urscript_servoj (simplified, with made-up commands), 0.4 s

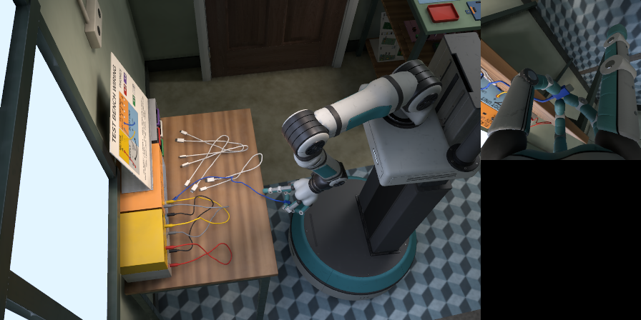R joints -21 82 128 13 -66 -79, 387 70 754, 60 0 -80, -1 100 -1, 15, tips 0 -14 133, 99 -32 140, 5 13 133, -12 14 131, -98 -32 141. Torso joints 849. Base. Camera 628 781 2360, -5 -49 -87, -99 11 0
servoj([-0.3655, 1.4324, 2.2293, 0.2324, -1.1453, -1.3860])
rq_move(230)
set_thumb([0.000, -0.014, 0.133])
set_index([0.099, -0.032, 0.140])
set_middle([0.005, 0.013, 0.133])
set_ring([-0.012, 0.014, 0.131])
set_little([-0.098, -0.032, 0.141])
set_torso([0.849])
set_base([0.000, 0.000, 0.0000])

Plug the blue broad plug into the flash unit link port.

servoj([-0.4033, 1.5861, 2.1378, 0.2719, -1.3414, -1.3624])
rq_move(255)
set_thumb([0.000, -0.004, 0.125])
set_index([0.100, -0.032, 0.140])
set_middle([0.003, 0.002, 0.126])
set_ring([-0.008, 0.007, 0.126])
set_little([-0.099, -0.033, 0.141])
set_base([0.000, 0.000, 0.0001])
